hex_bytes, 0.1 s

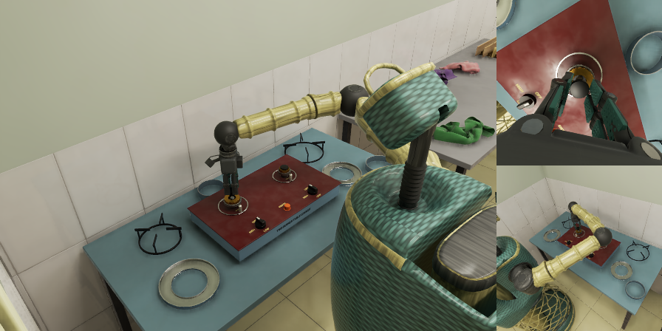R -114 912 1224, -1 100 0, 3 0 100, 32. Base. Camera 1080, -3 56 83, 100 6 0

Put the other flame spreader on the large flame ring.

80080981E800800800C60800800800
